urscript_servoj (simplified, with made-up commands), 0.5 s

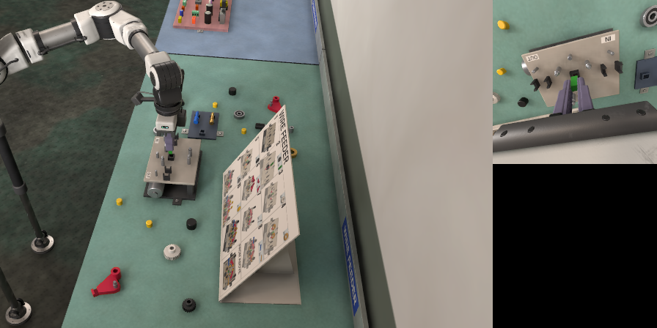R joints -32 100 87 95 80 92 120, 753 -147 114, 0 0 -100, 6 100 0, 11. Torso joints 569. Base. Camera 883 -1156 1016, 6 72 -69, 100 -2 7
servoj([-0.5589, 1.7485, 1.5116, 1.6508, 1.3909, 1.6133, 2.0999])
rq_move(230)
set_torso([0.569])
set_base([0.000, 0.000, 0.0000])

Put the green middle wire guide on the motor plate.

servoj([-0.5597, 1.7331, 1.5290, 1.6583, 1.4072, 1.5964, 2.0972])
rq_move(255)
